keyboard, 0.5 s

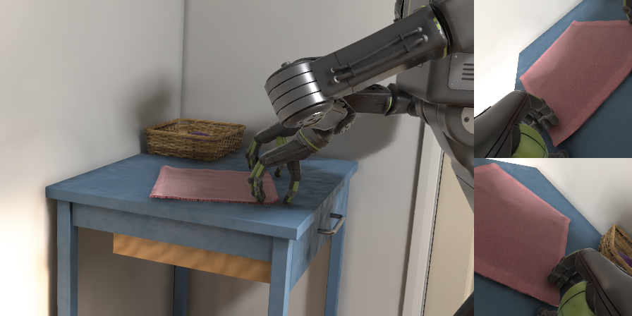R 94 358 1552, -5 100 -1, -100 -5 9, 38, tips 15 19 124, 21 72 125, 4 72 125, -12 72 122, -28 73 109. L 100 358 1308, -6 100 1, 97 6 -23, 38, tips 14 -19 124, 21 -73 125, 4 -72 125, -12 -72 121, -28 -75 109. Base. Camera 1174, 1 21 98, 100 -6 0

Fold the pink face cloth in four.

R> a3 w1 x10 thumb 0 -2 1 index 0 -7 0 middle 0 -8 0 ring 0 -10 0 little 0 -8 0 L> a3 w1 x8 thumb -1 3 0 index 0 6 0 middle 0 7 0 ring 0 6 0 little 0 8 0
